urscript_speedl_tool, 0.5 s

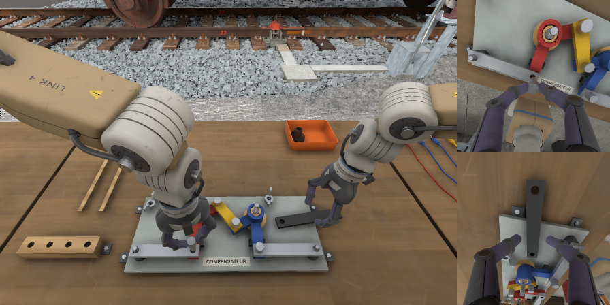R 216 495 285, -21 98 -3, 16 0 -99, 42, tips 0 -29 146, 0 29 147. L -79 454 191, 0 100 0, 93 0 38, 13, tips 0 14 145, 0 -15 146. Base. Head 0 45. Camera 541, 0 71 71, 100 0 0

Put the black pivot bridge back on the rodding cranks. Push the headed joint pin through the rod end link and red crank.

speedl(in_tool([-0.001, 0.000, 0.000, 0.00, 0.00, 0.00]), a=5) # right
rq_move(171) # right
set_thumb([0.000, 0.000, 0.000]) # right
set_index([0.000, 0.000, 0.000]) # right
speedl(in_tool([0.002, -0.003, 0.000, 0.00, 0.00, 0.00]), a=5) # left
rq_move(255) # left
set_thumb([0.000, 0.000, 0.000]) # left
set_index([0.000, 0.000, 0.000]) # left
set_base([0.000, 0.000, 0.000])
set_head([0.00, 0.00])
